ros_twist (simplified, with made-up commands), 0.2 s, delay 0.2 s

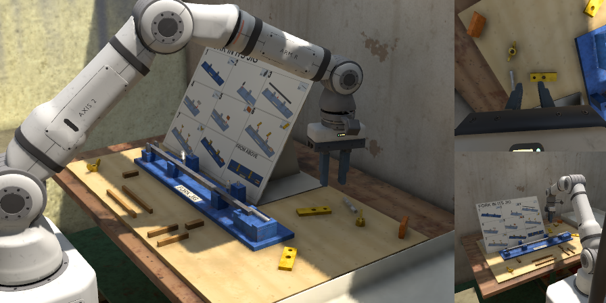R 665 -188 90, -1 0 -100, -95 33 1, 30. Base. Camera -189 -1070 632, 51 77 -37, 83 -56 0

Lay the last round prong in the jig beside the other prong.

twist: {linear: {x: 0.054, y: 0.000, z: -0.042}, angular: {x: -0.02, y: 0.02, z: -0.09}}
gripper: {position: 0.030}
cmd_vel: {linear: {x: 0.000, y: 0.000}, angular: {z: 0.00}}
